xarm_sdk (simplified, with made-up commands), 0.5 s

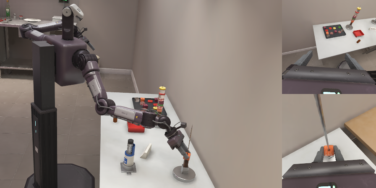R 282 -899 130, 36 -61 -71, -86 -51 0, 32. L 397 308 374, 47 -57 -67, -78 -63 0, 110. Base. Camera -775 -1714 950, 61 70 -37, 78 -62 10
right.set_servo_cartesian([282.1, -899.1, 129.5, 179.6, -44.9, -59.3])
right.set_gripper_position(247)
left.set_servo_cartesian([397.1, 307.6, 374.3, -179.7, -47.9, -51.0])
left.set_gripper_position(850)
base.move(0.0, 0.0, 0.0)

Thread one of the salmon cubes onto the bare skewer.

right.set_servo_cartesian([281.6, -899.3, 129.6, 179.6, -44.9, -59.3])
right.set_gripper_position(509)
left.set_servo_cartesian([397.2, 307.8, 374.2, -179.7, -47.9, -51.0])
